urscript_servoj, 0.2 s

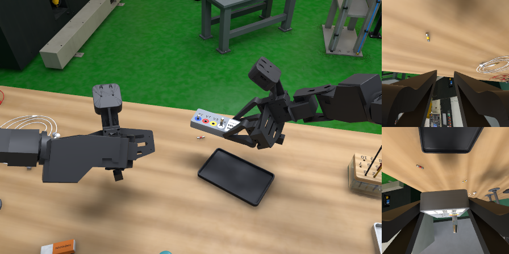R joints 26 13 110 73 42 -98, 436 -143 122, 18 80 -57, -96 28 8, 46. L joints 66 32 82 -47 79 102, 383 105 92, 62 38 -68, -41 90 13, 20. Camera -37 -131 595, 70 11 -71, 13 -99 -2
servoj([0.4515, 0.2332, 1.9275, 1.2775, 0.7276, -1.7117]) # right
rq_move(78) # right
servoj([1.1537, 0.5565, 1.4266, -0.8272, 1.3818, 1.7803]) # left
rq_move(176) # left

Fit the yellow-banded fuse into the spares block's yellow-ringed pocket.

rq_move(117) # right
servoj([1.1444, 0.6004, 1.4174, -0.8286, 1.3776, 1.8729]) # left
